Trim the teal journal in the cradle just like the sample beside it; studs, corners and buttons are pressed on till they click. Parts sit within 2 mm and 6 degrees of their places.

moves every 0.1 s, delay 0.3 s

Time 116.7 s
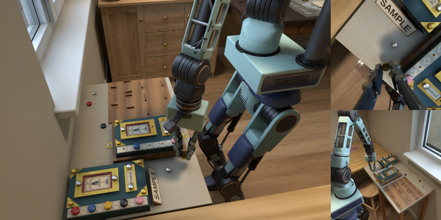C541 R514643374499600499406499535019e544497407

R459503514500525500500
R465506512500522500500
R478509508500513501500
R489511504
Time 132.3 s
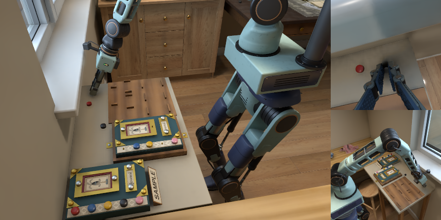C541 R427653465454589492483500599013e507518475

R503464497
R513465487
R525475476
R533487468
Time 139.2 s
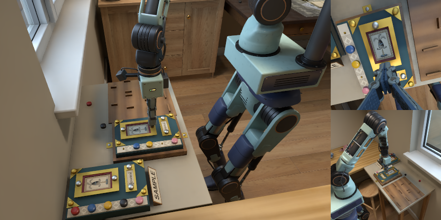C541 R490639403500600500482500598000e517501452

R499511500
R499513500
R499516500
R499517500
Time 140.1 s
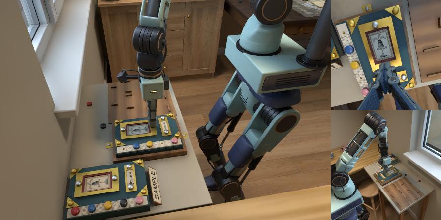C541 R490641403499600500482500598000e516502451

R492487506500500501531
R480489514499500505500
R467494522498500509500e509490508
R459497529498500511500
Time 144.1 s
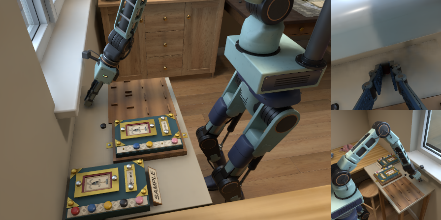C541 R426653448446584491483500598019e505519437

R504463495e519469516
R512467481500502500500e523471498
R521477468500504500500e526478475
R527489458500505500500
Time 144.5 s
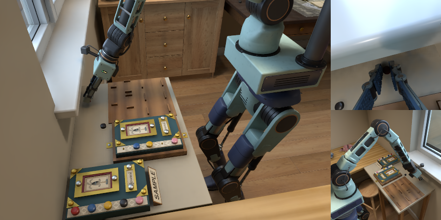C541 R426646448446583491483500599019e508513440

R529497456500505499500
R529501456500505499500
R530501455500505500500
R530500455501505500500e537505445
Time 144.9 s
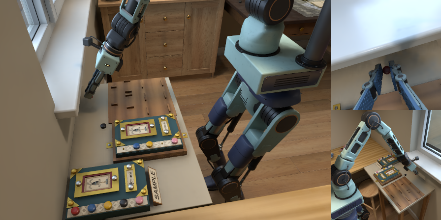C541 R434635436445583493487500599019e519503431

R529500456501505500500e540507449
R529500455500505500500e542508455
R529500455500505500500e541507464
R530500455500505500500
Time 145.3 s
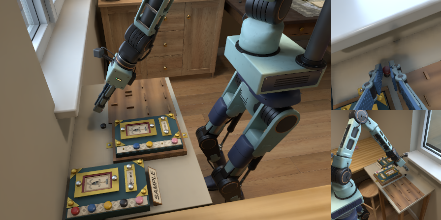C541 R446635416445584497495500600019e532504409

R529501455500505500500
R528503458500505500500
R524505463500504500500
R515509476
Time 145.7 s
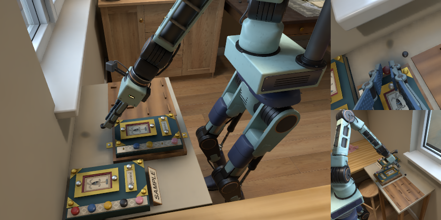C541 R459635397445584501503500600019e549506393

R507510487
R502507496
R501502499
hold
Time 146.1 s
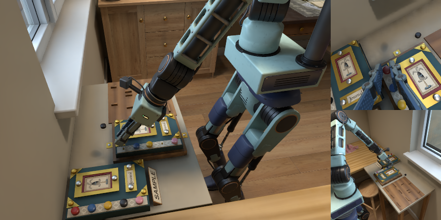C541 R469638381445584505509500600019e559509387

hold
R500502500
R500505500
R500507500500501500500
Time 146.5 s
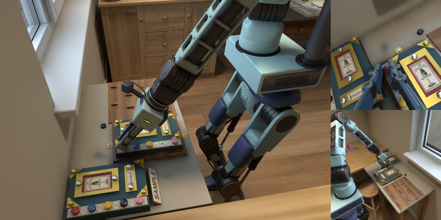C541 R469639380446584504508500600019e559510385

R499507500
R499507500
R499507500
R498511500
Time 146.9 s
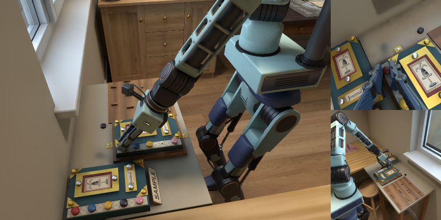C541 R469641380446584505509500600019e559512384

R497514500
R497514500
hold
hold
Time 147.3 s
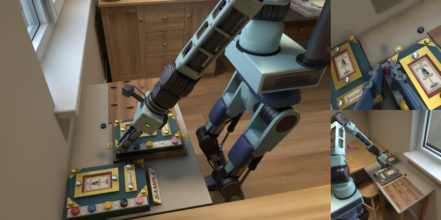C541 R469642380445583505509501600019e559514383

hold
R499506500
R501500499500500499510
R501498500500500499508
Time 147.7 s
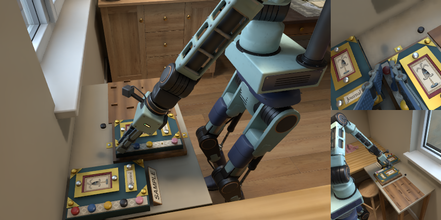C541 R469643380445583505509501600019e559514382

R501498500
hold
R500499500
R499494500
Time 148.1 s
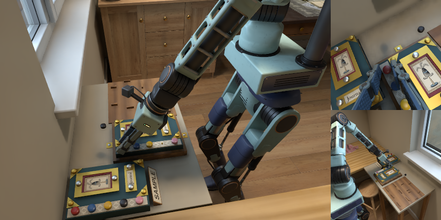C541 R469642380446584505509500600027e559513383

R498489503500499500504
R492485512500497496500
R485485522501495492500
R479489528501494491500
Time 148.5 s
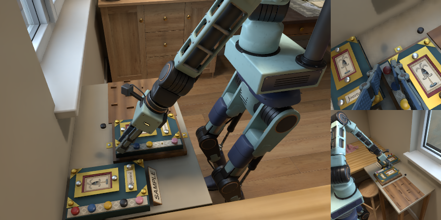C541 R469641380446584504509501600027e558512384

R478496527500494491500
R479500526500494491500
R479500528500494491500
R479500528500495490500e460502559
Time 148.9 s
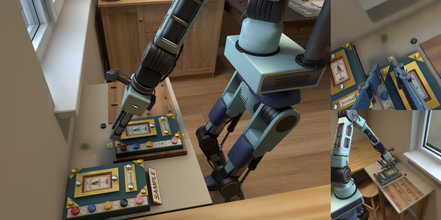C541 R463636390454589502502499600031e544502401

R478500529500494490500
R476503533500493489500
R474507536500492488500
R480518528500494490500e468529548
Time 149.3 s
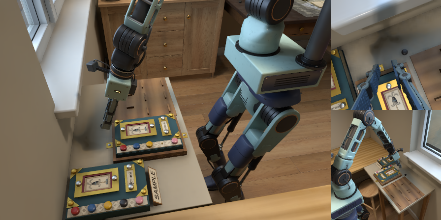C541 R453635401467594499493498600031e525500427

R487527518500497495500e474530532
R494525508e483522515
R499517502500499500500
R500508500
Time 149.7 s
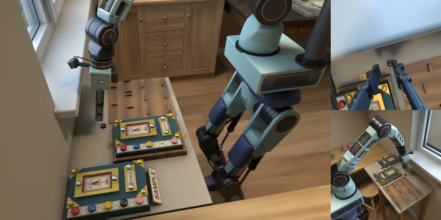C541 R444641415482598497484500599031e510509450

hold
R500500500
hold
hold
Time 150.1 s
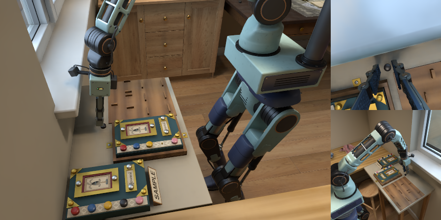C541 R443647416483598497482500598031e505516455

R500502500
R500506500
R500511500
R500513500
R500511501
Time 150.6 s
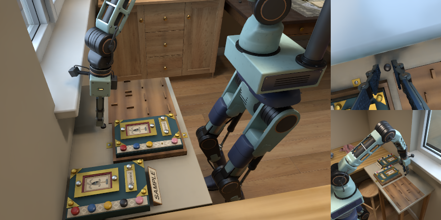C541 R443647416482598497482500598031e505516454

R500507501500501500500
hold
R500502500
hold
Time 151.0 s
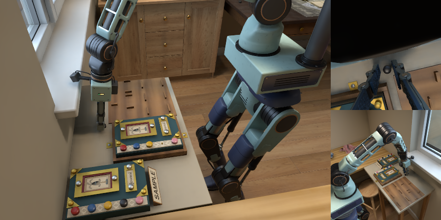C541 R443652416482598497483500598031e503519454

R500500500500500500469
hold
hold
hold
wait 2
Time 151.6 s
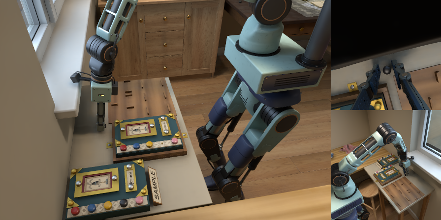C541 R443653416482598497483500599031e503519453

hold
hold
hold
hold
